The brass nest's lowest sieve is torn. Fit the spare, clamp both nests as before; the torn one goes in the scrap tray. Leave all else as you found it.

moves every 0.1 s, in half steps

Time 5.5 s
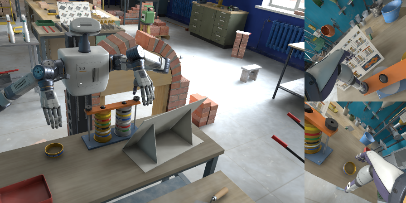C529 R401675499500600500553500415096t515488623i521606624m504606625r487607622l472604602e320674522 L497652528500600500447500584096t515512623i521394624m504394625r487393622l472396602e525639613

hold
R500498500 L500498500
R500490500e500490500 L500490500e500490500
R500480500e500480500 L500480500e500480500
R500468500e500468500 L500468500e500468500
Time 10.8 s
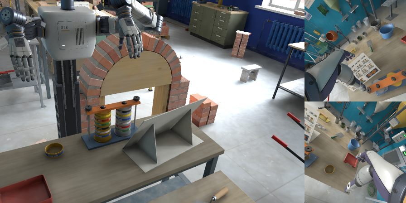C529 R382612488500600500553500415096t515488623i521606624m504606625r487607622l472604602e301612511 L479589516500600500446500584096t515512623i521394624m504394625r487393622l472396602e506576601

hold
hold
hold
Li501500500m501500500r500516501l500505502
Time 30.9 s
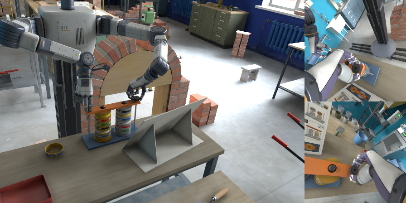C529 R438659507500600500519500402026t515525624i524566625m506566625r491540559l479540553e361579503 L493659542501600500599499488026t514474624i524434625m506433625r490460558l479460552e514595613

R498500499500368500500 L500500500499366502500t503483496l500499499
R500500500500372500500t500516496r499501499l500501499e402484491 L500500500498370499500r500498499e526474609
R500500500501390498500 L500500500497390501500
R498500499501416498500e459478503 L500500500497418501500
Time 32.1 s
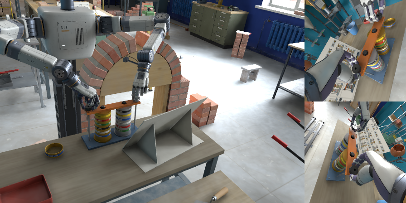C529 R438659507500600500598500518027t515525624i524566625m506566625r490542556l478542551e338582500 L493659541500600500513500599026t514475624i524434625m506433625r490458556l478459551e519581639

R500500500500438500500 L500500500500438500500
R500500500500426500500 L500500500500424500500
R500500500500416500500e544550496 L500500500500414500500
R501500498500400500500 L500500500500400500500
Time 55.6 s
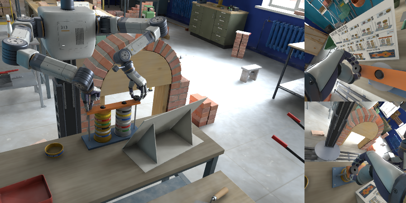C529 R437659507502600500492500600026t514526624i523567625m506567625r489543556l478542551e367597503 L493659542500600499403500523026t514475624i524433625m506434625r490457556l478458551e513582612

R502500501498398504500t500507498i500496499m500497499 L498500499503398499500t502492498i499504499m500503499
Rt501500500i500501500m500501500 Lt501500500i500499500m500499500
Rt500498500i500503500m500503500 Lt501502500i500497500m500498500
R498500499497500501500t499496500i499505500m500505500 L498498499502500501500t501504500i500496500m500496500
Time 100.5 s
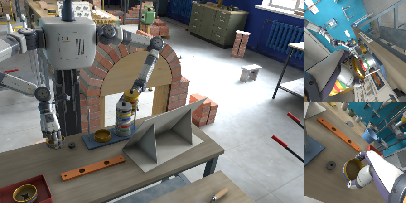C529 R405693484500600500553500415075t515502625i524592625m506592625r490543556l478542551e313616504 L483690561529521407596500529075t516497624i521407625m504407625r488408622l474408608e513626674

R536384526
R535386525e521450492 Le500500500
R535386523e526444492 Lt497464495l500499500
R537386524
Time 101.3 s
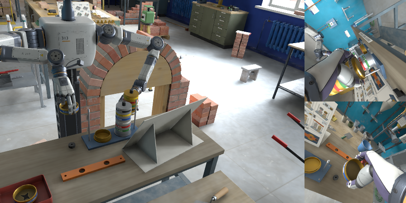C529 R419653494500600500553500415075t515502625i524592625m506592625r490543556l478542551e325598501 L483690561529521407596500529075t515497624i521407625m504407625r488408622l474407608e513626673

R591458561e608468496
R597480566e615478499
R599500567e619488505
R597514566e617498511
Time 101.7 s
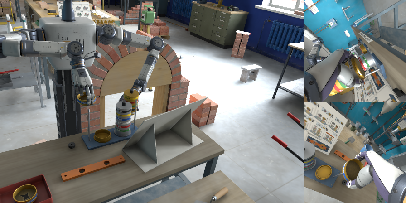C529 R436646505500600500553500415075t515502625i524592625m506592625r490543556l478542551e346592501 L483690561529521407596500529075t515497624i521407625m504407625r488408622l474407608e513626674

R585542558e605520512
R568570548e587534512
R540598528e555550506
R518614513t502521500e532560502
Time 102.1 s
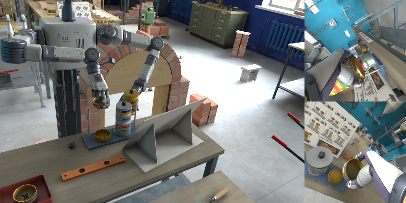C529 R452658516499600500553500415075t515502625i524592625m506592625r490543556l478542551e363598503 L484691561529521407596500529075t515497624i521407625m504407625r488408622l474407608e513627674

R503620504e516566499
R497622501e513566500
R497616501
R499606502
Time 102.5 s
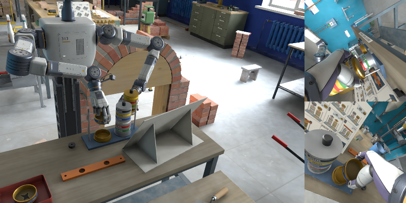C529 R453681516500600500553500415075t516502625i524592625m506592625r490543556l478542551e366610503 L483690561529521407596500529075t515497624i521407625m504407625r488408622l474407608e513627674

R500584500
R498558499
R498528499
R499510502
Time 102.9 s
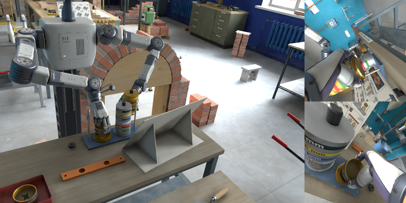C529 R453693516500600500553500415075t516502625i524592625m506592625r490543556l478542551e367619504 L483690561529521407596500529075t515497624i521407625m504407625r488408622l474407608e513627674

hold
hold
Rt500521499
R498500499e500494500
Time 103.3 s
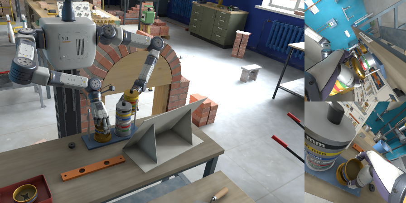C529 R453694517500600500553500415075t515502625i524592625m506592625r490543556l478542551e367619504 L483690561529521407596500529075t515497624i521407625m504407625r488408622l474407608e513627674

Re502492501 L499500502
Re504488502 Le498494495
R499500502e505488503 Le500492491
Re505486504 Le499488488
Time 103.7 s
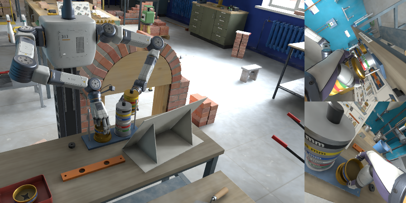C529 R453694516500600500553500415075t515502624i524592625m506592625r490543556l478542551e368617504 L483691561529521407596500529075t515497624i521407625m504407625r488408622l474407608e513625673

Re506484505 L498498499i500521500r501505500l499499500e499484484
Re506480507 Le497480483
Re506482507 Le499482484
Re504484506 L499498502t498465495l499501501e498484486
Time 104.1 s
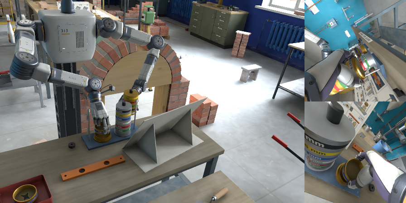C529 R453694516500600500553500415075t515502624i524592625m506592625r490543556l478542551e369613506 L483690561529521406596500529075t515497624i522407625m505407625r489408622l473406607e513622670

R499500502e503488504 Le499486488
R500496500e503490504 Le499488493
hold
hold
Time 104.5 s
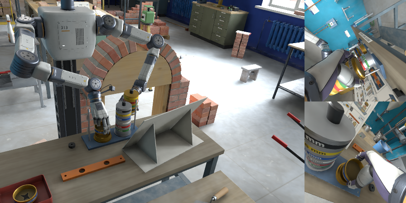C529 R453694516500600500553500415075t515502624i524592625m506592625r490543556l478542551e369612506 L483691561529521407596500529075t515497624i522407625m505407625r489408622l473408608e512620668

hold
hold
R500506500
R499516502 Lr499505500l501501500
R499522502
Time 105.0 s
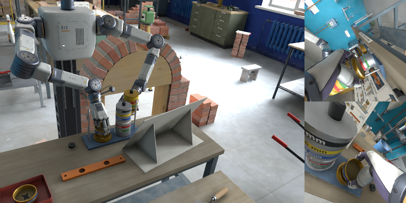C529 R453695517500600500553500415075t515502624i524592625m506592625r490543556l478542551e370613507 L483690561529521407596500529075t515497624i522408625m505408625r488408622l473408608e512620668

R501520503
R499516502
R499514502
R498510499
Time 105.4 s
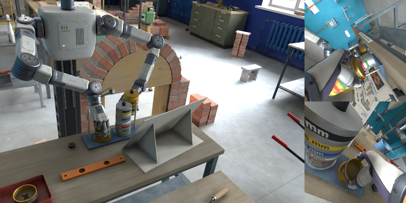C529 R453699517500600500553500415075t515502624i524592625m506592625r490543556l478542551e370615507 L483690561529521407596500529075t516498624i522408625m505408626r488409622l474409608e512620668

R500510500
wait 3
Rt500510500i500495500m500495500
Rt500499500i500499500m500499500
Rt500498500i500502500m500502500
Rt500496500i500504500m500504500 Lt496464495i499520500r501505500
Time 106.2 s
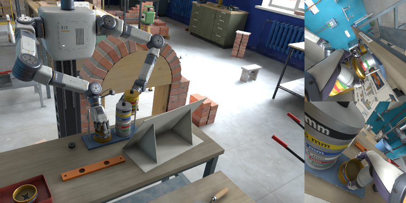C529 R453700517500600500553500415078t515500624i524593625m506593625r490543556l478542551e370616508 L483690561529521407596500529075t516498624i522408625m505408626r488409622l474409608e512620668

Rt500491500i500510500m500511500r500499502l500499501
Rt500491500i500506501m500509500r500496504l501497503
Ri500505500m500505500r500499505l500499504
Rr500499503l500499503
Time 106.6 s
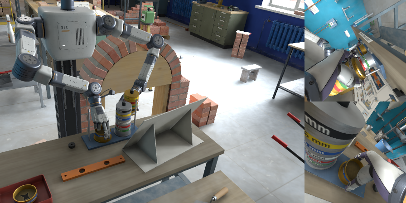C529 R453700517500600500553500415096t515490624i524602626m506603625r490541559l478540554e370616508 L483690561529521407596500529075t516498624i522408625m505408626r489409622l474409608e512620668

Rr500501505l500501504
Rl501499504
R498498499l501499504
R498496499r500500502
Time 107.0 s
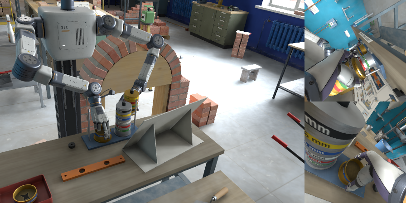C529 R453700517500600500553500415096t515490624i524603625m506603625r490541564l479539558e370616508 L483690561529521407596500529075t516498624i522408625m505408626r489409622l474409608e512620668

R500488500
R499474502r500499501
R500454500e495470491
R500434500r500499501e494458488
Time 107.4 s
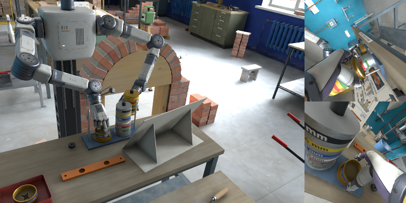C529 R453696517500600500553500415096t515490624i524603625m506603625r490541566l479539559e369614507 L484690561529521407596500529075t516498624i522408625m505408626r489409622l474409608e512620668

R500414500t500501500e495444487
R499396502e493434486
R499382502e489426486
R499376502 Lt495464495r500505501l501499500
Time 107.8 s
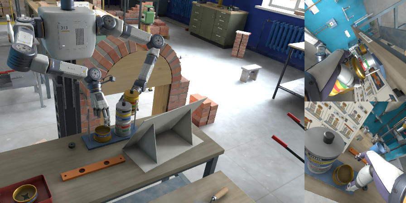C529 R453680517500600500553500415096t515491624i524603625m506603625r490540566l479539559e368602504 L483691561529521407596500529075t516498624i522408625m505408626r489409622l474409608e512620668

R499376497 L494496499
R499378488 L482496496
R500396462t500515501i500490500m500488500e476438495 L468496489r500504500l501497499
R499428427 L452496484t498464495l500501500
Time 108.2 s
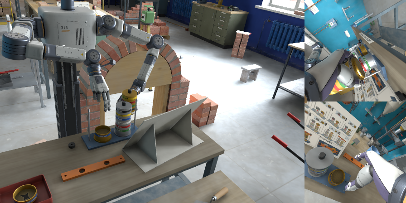C529 R453657515500600500553500415096t515492624i524602626m506602625r490540566l479539559e364590503 L482690561529521407596500529075t514497624i522408625m505408626r488408622l474407608e512622668

R499462395t500513500i500490499m500489500 L437496479r500504500l498501500
R499484380t500503500i500490500m500490500 L422494474
R499496376t500505500i500495500m500495500e477502493 L412496465t498464495l499501500
R498500373i500495500m500495500e485504495 L409496459
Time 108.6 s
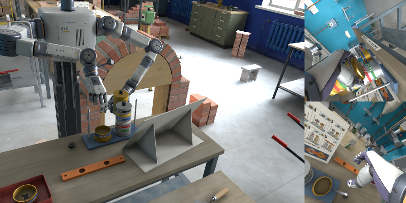C529 R453650496500600500553500415065t515506625i524587626m506586626r490540566l479539559e358588501 L470690556529521407596500530075t515498624i522408625m504408626r488408622l473408608e510630665

R499506376t500503500i499500500m500499500e490506498 L411496454
R500516378t501509499i499496500m500495499r500500498l500501498 L410496451
R499538394t500503500i500498500m500498500r500500499l500501500 L417496446
R498568415t500510499i500493499m500494499r500501498l500500498 L425496438r500504500l501499500
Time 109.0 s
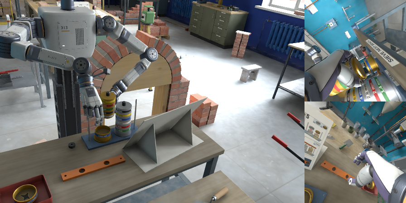C529 R453653470500600500553501415053t515515624i523583626m506582625r490540565l479540558e358591501 L451690546529521407596500530075t516498624i522408625m504408626r488408622l474409608e503643659

R499600446t500496500i501500500m500502500r500500501l500500501 L447498431
R501618474t500495500i500502500e516560508 L473498425
R501624494e524562509 L502496426i498521500l500498499
R503626504e523564513 L523498429t499464495l500501501e496504447
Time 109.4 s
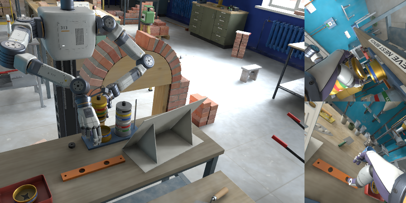C529 R453673463500600500553501415057t515511624i524583625m506583625r490540566l479539559e361602502 L444690532529521407596500529075t514497624i522408625m504407626r488408622l475407608e499650647

R502624505e523568517 L533498434i499520500l498504502e496504456
R501620503e526568521 L535498439e495506464
R499600502e524556520 L532496451i499521500l499500500e492506474
R499576502 L524498463l501500500e492506483
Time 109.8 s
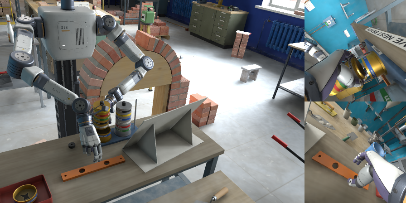C529 R453693463500600500553500415058t515511624i523583625m506584625r490540566l479539559e366614506 L450690521529521407596500529075t516497624i521407625m504408626r488408622l473409609e498652640

R499546502 L515498478e494506488
L506498492e498502495
Lr500504500l501499500
hold
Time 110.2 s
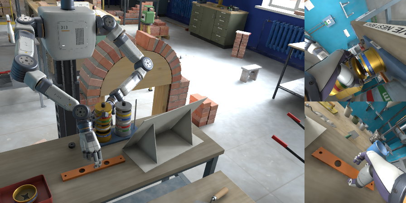C529 R453701463500600500553500415058t515511624i523583625m506584625r490540566l479539559e368617507 L453690517529521407596500529075t515497624i521407625m504407626r488408622l474408608e497652639

hold
R500508496 L500504500496500498500e490510506
R502518492500502500500 L502512501493500497500e482518509
R503530495 L501518503491500496500e488514503
